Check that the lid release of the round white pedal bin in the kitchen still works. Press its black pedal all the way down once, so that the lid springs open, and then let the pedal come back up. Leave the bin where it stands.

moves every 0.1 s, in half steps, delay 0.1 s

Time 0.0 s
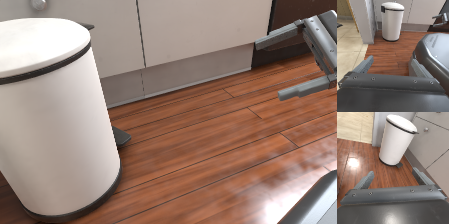C534 R541551353407536505489459590110e643488323 L480551192478536591597499524110e551491128

hold
R500502500 L500498500
R500506500
R500510500e500512500 Le500502493
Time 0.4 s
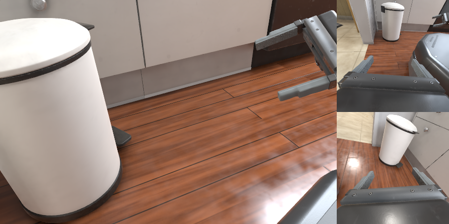C534 R541551353407536505489459590110e643488323 L480551192478536591597499524110e551491128

R500516500e502518501 Le500504486
R500522500e502524501 Le499504483
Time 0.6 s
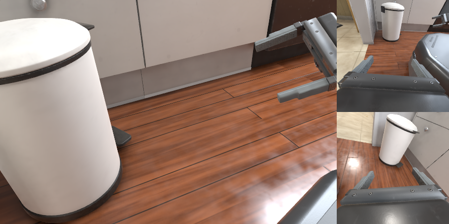C534 R541552353407536505489459590110e643489322 L480551192478536591597500524110e551491127

R500526500e502526501 Le498504480
R500530500e500532500 Le497504479
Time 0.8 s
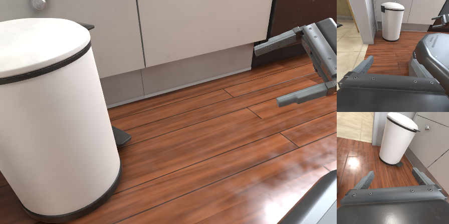C534 R541555353407536505489459590110e643491323 L480551192478536590597499524110e551492126

R500534500e500534500 Le495504478
R500538500e500538500 L500498500e494502475
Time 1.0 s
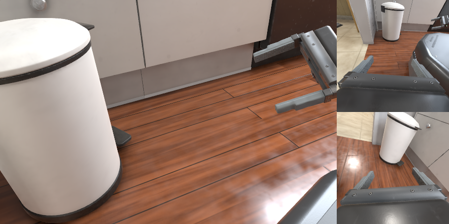C534 R541558353407536505489459590110e643495323 L480551192478536590597500524110e551492123

R500540500e500540500 Le491500473
R500540500e500540500 Le488498474
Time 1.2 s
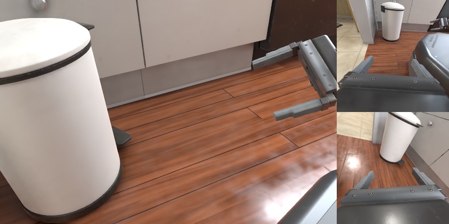C534 R541563353407536505489459590110e643499322 L480551192478536590597499524110e550492121

R500540500e500540500 Le487496475
R500542500e498542499 Le485494474
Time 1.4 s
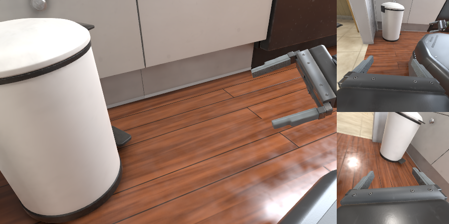C534 R541567353407536505489459590110e643504322 L480550192478536590597499524110e549492118

R499542502e500542500 Le483492475
R499538502e501540503 Le480490476
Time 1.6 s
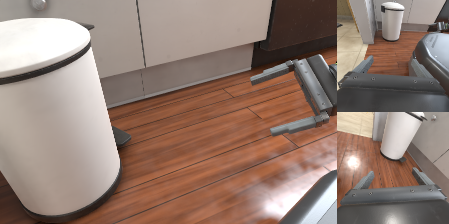C534 R541572353407536505489459590110e643508322 L480550192478536590597499524110e547492115

R500536500e503536502 Le476486478
R501532498e502534501 Le475484480
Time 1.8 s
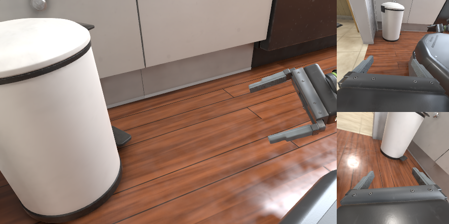C534 R541576353407536505489459590110e643513323 L480550192478536590597499524110e544490112

R500528500e502528501 Le476486485
R500524500e500524500 L500500500e480488490
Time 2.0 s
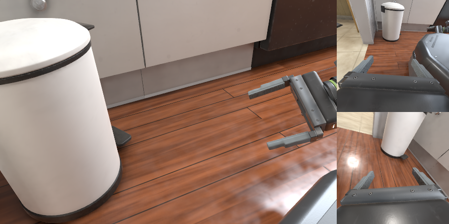C534 R541580353407536505489459590110e643517323 L480550192478536590597499524110e541488110

R500520500e500520500 L500502500e484490492
R500516500e500516500 Le487494494
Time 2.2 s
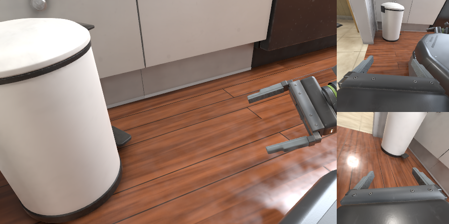C534 R541582353407536505489459590110e643519323 L480550192478536590597499524110e539487108

hold
R500504500
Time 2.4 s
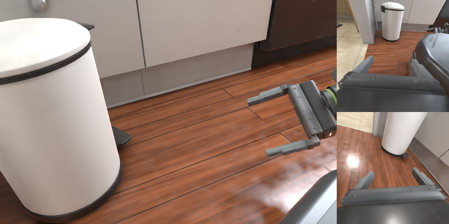C534 R541584353407536505489459590110e643521323 L480551192478536591597499524110e537486108

hold
hold
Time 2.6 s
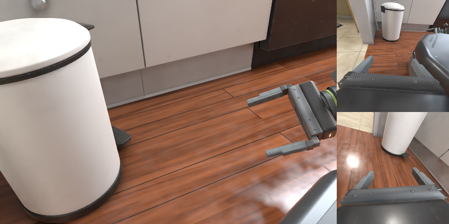C534 R541585353407536505489459590110e643521323 L480551192478536591597499524110e537486108

R480504509499498502460
R459508517497494501460
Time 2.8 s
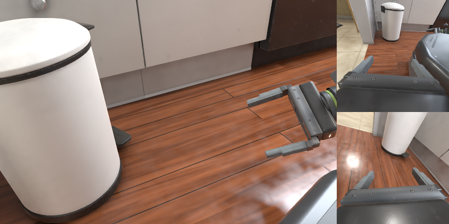C534 R541585353407536505489459590110e643521322 L480551192478536591597499524110e537486108

R435514525496492500460
R419516532494492501460
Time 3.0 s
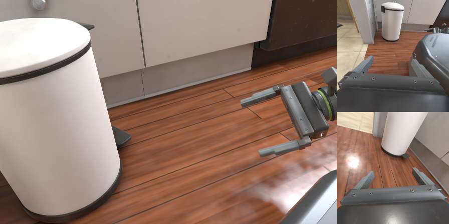C534 R536586355407536503487460591106e640524325 L480551192478536591597499524110e537486108

R411518536493492500460
R411520536493494496460
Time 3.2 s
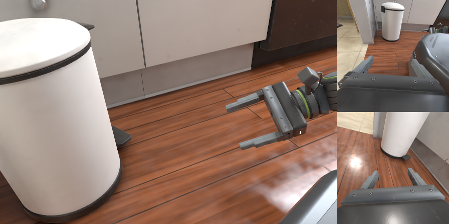C534 R527587359406535499484461591077e633530329 L480551192478536591597499524110e537486108

R411520536493496493460
R411518536491500492460
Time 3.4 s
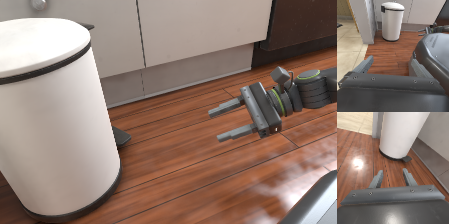C534 R517590363407536495482464592049e624536333 L480551192478536591597499524110e537486108

R412520539490502489466
R412520539489504488500
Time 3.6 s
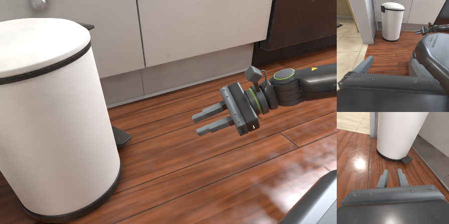C534 R507592367408539494480468593020e615540337 L480551192478536591597499524110e537486108

R413520537487506487500
R412520539488510485500
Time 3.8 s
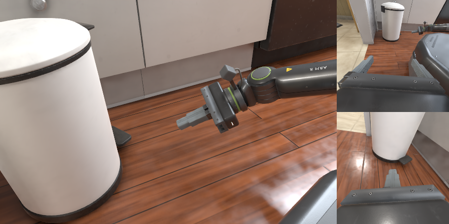C534 R497594371410542493480473594000e605544340 L480551192478536591597499524110e537486108

R413520540487512483500
R413522540486514482500
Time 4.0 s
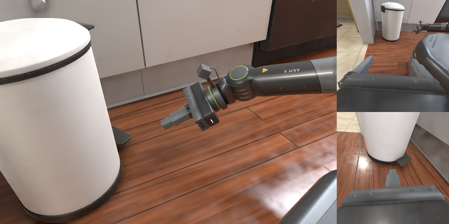C534 R487596375412547494482479596000e594546343 L480551192478536591597499524110e537486108

R413522540487516480500
R417520538487518480500
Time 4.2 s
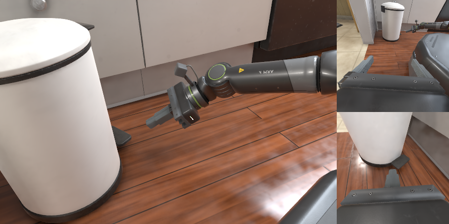C534 R478599380415552495485485598000e582547345 L480551192478536591597499524110e537486108

R425518533487520480500
R437516529488518481500
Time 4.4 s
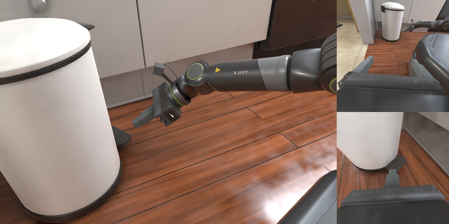C534 R468601384419559498491491599000e570547347 L480551192478536591597499524110e537486108

R453510522491514485500
R469506516493510489500
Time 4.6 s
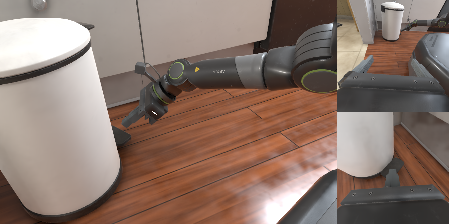C534 R461603387423564500497497600000e560545348 L480551192478536591597499524110e537486108

R485504509495506492500
hold
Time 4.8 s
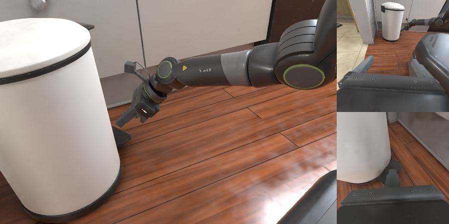C534 R457604389426568501501500600000e554543349 L480551192478536591597499524110e537486108

hold
hold
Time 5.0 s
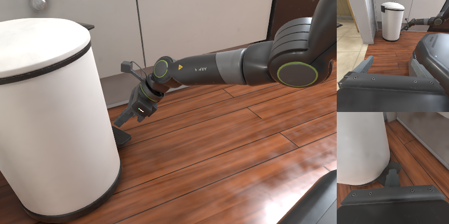C534 R457604390427569501502500600000e553543350 L480551192478536591597499524110e537486108

R499500497
R496502495
R493502493
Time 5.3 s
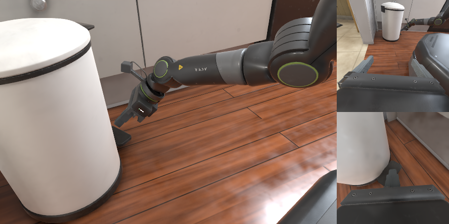C534 R457605390427569501502500600000e553543350 L480551192478536591597499524110e537486108

R491502492
R494504491
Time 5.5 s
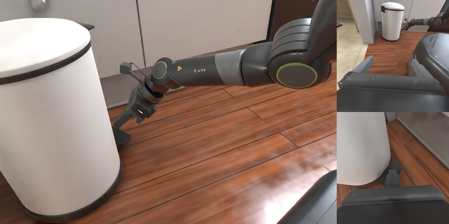C534 R456605389427569501502500600000e552543349 L480551192478536591597499524110e537486108

R494506494
R496506495
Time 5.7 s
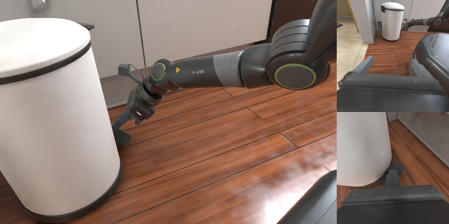C534 R455606388427569501502500600000e552543348 L480551192478536591597499524110e537486108

R496506495
R498508496
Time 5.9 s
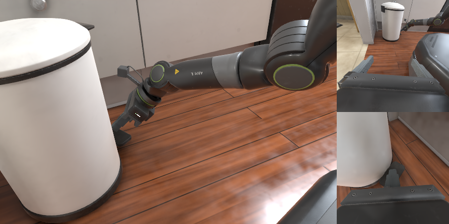C534 R454606387427569501502500600000e551543348 L480551192478536591597499524110e537486108

R498510499
R500510500
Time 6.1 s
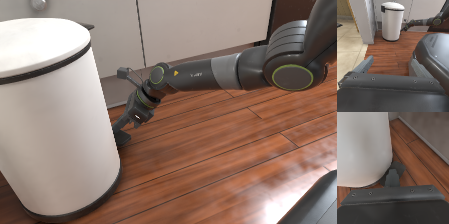C534 R454607387427569501502500600000e550543348 L480551192478536591597499524110e537486108

R502510501
R502510501
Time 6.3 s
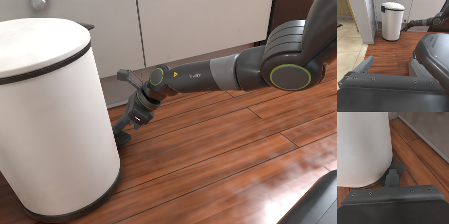C534 R454609387427569501502500600000e549543348 L480551192478536591597499524110e537486108

R502510501
R500514500
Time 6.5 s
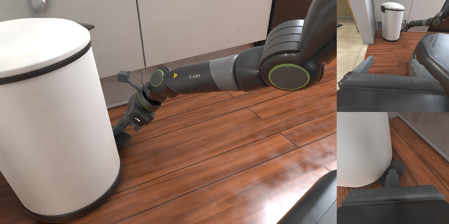C534 R454610387427568501502500600000e549543348 L480551192478536591597499524110e537486108

R503518499
R507524497
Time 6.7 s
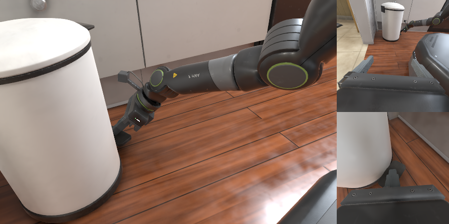C534 R453610387427568502502500600000e548542348 L480551192478536591597499524110e537486108

R509528496
R509532496
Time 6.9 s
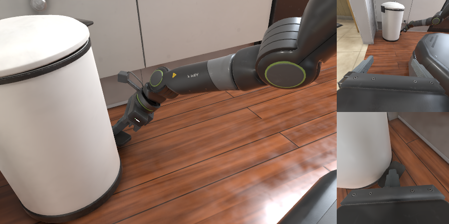C534 R453610388426567502502500600000e547542348 L480551192478536591597499524110e537486108

R509532496
R509532496
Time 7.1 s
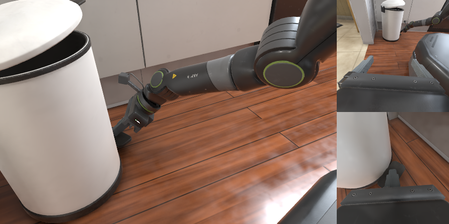C534 R453611388426567502502500600000e546542348 L480551192478536591597499524110e537486108

R508532495
R508530495
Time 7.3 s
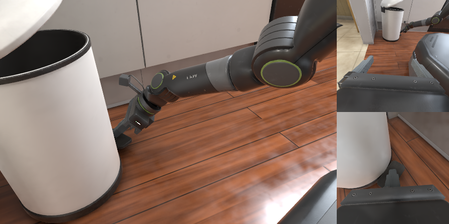C534 R453612388426567502502500600000e545541348 L480551192478536591597499524110e537486108

R509526494
R508524495
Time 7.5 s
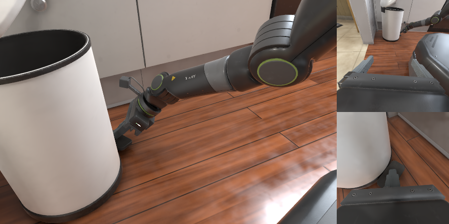C534 R453614388426567502502500600000e544541348 L480551192478536591597499524110e537486108

R508522495
R509520496
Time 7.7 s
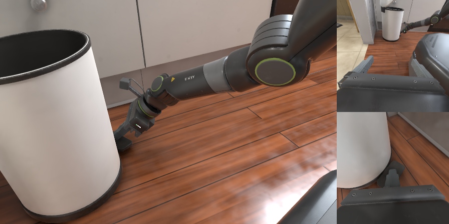C534 R453615388426567502502500600000e543541348 L480551192478536591597499524110e537486108

R509518496
R509518496
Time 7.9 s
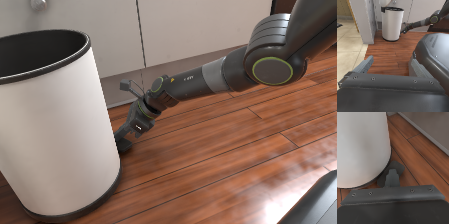C534 R453616388426567502502500600000e542540348 L480551192478536591597499524110e537486108

R509518496
R509518496
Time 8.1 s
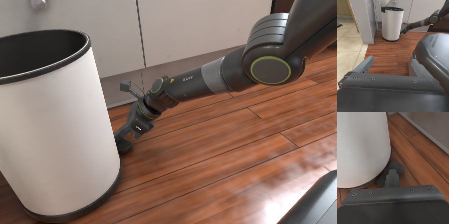C534 R453616388426567502502500600000e541540348 L480551192478536591597499524110e537486108

R509520496
R509522496
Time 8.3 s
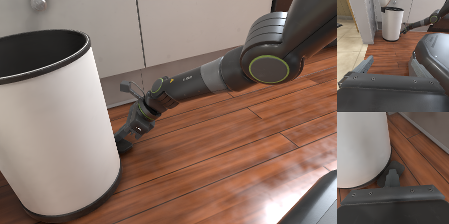C534 R453617388426567502502500600000e540540348 L480551192478536591597499524110e537486108

R511524497
R511526497
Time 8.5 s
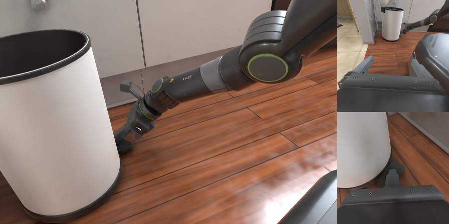C534 R453617388426567501502500600000e540539348 L480551192478536591597499524110e537486108

R500502500500500500500
hold
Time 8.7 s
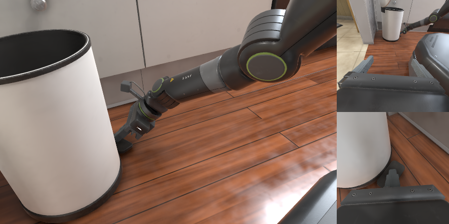C534 R453617388426567501502501600000e539539348 L480551192478536591597500524110e537486108

hold
hold
